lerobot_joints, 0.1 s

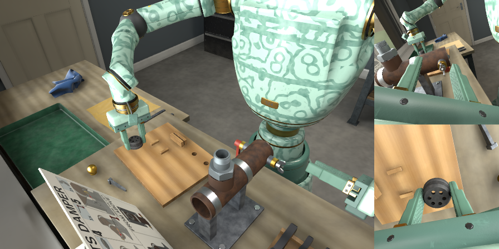R joints 79 46 -86 93 106 -94 -1, 512 -245 69, 3 5 -100, 97 -22 1, 41. L joints 12 38 0 95 164 -109 100, 392 229 175, -5 -100 0, -83 4 -55, 47. Torso joints 320. Base. Camera 847 306 609, -56 -55 -62, -67 74 -5
{"right_j1.pos": 79.2, "right_j2.pos": 45.9, "right_j3.pos": -85.9, "right_j4.pos": 93.2, "right_j5.pos": 105.5, "right_j6.pos": -94.1, "right_j7.pos": -1.2, "right_grip.pos": 37, "left_j1.pos": 11.6, "left_j2.pos": 38.1, "left_j3.pos": 0.3, "left_j4.pos": 95.2, "left_j5.pos": 163.9, "left_j6.pos": -109.4, "left_j7.pos": 99.7, "left_grip.pos": 42, "t1.pos": 320.1, "forward.pos": 0.0, "left.pos": 0.0, "turn_left.pos": 0.0}

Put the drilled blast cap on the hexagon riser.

{"right_j1.pos": 81.7, "right_j2.pos": 42.2, "right_j3.pos": -82.5, "right_j4.pos": 94.5, "right_j5.pos": 108.9, "right_j6.pos": -96.8, "right_j7.pos": -16.2, "right_grip.pos": 1, "left_j1.pos": 11.5, "left_j2.pos": 38.1, "left_j3.pos": 0.3, "left_j4.pos": 95.2, "left_j5.pos": 163.9, "left_j6.pos": -109.3, "left_j7.pos": 99.7, "left_grip.pos": 43, "t1.pos": 320.1, "forward.pos": 0.0, "left.pos": 0.1, "turn_left.pos": 0.0}
